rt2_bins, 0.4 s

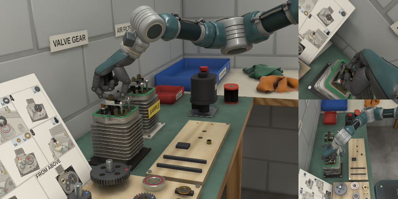R 616 -14 993, 0 0 -100, 99 15 0, 2, tips 18 34 106, 18 58 108, 6 44 72, -10 41 63, -22 40 57. Base. Camera 175 746 1240, 38 -88 -28, -92 -39 -5

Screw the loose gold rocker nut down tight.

0 128 128 128 128 128 128 239 122 127 128 134 130 128 128 128 128 128 128 128 128 128 128 128 128 128
